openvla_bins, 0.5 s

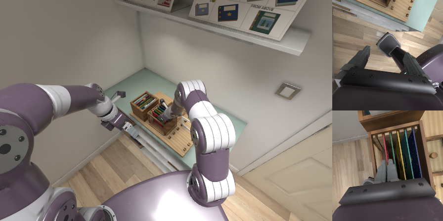R -38 49 925, -43 23 87, 66 -58 48, 7. L -169 82 577, 26 57 78, 80 32 -50, 94. Base. Camera 1710, 0 -63 -77

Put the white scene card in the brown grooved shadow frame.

177 114 96 128 128 128 48 128 128 128 128 128 128 255 128 128 128
